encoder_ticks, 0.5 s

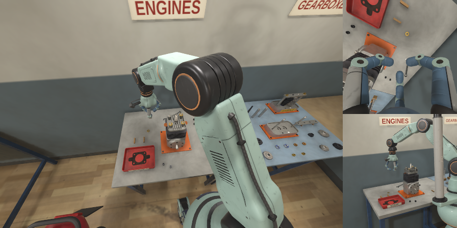R joints -27 34 80 -3 61 31, 507 259 221, -1 0 -100, 100 -5 -1, 30, tips 0 -23 133, 20 12 133, -20 11 132. Torso joints 296. Base. Head -8 50. Camera 47 199 744, 64 -9 -77, -14 -99 0
1742,2429,2958,2014,2741,2404,30,0,-23,133,20,12,133,-20,11,132,296,0,0,2048,1957,2616

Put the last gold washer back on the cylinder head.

1715,2578,2896,2011,2654,2553,30,0,-23,133,21,12,133,-20,11,132,296,0,0,2048,1957,2616
